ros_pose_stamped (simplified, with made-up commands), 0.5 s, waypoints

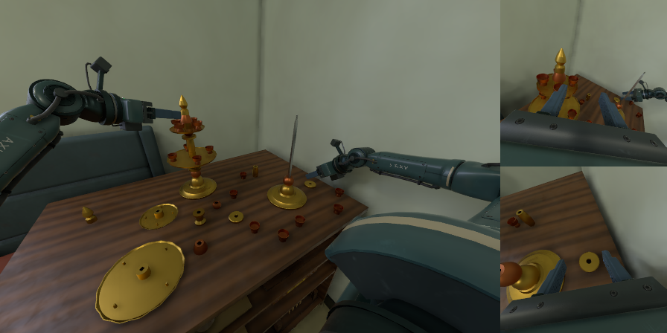R 396 -655 74, 72 -14 -68, -20 -98 0, 68. L 615 -181 348, 31 -92 -24, -95 -32 2, 60. Base. Head -39 29. Camera 100 -57 441, 68 -55 -48, -63 -78 0
right_pose: {position: {x: 0.3961, y: -0.6548, z: 0.0745}, orientation: {x: 0.913, y: -0.090, z: 0.396, w: 0.040}}
right_gripper: {position: 0.0677}
left_pose: {position: {x: 0.6154, y: -0.1806, z: 0.3479}, orientation: {x: 0.645, y: -0.453, z: 0.497, w: 0.365}}
left_gripper: {position: 0.0598}
base: {forward: 0.0000, left: 0.0000, turn_left: 0.000}
head: {pan: -0.681, tilt: 0.499}

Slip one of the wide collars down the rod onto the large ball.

right_pose: {position: {x: 0.4123, y: -0.6652, z: 0.0148}, orientation: {x: 0.913, y: -0.097, z: 0.394, w: 0.043}}
left_pose: {position: {x: 0.6157, y: -0.1805, z: 0.3476}, orientation: {x: 0.645, y: -0.453, z: 0.496, w: 0.365}}
head: {pan: -0.684, tilt: 0.499}
